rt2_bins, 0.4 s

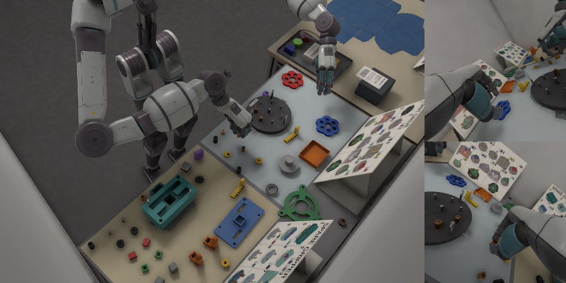R 494 19 914, 4 1 -100, 98 20 5, 0, tips 21 44 152, 24 73 154, 9 55 83. L 570 389 970, 35 -32 -88, -66 58 -48, 30, tips 21 -33 153, 30 -83 155, 6 -83 155. Base. Camera 1111 -698 2249, -41 38 -83, 65 76 3

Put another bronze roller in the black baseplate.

0 138 175 166 127 128 123 255 128 128 128 128 128 128 128 128 125 128 128 128 128 128 128 191 128 128 128 128 128 128 128 128 128 128 128 128
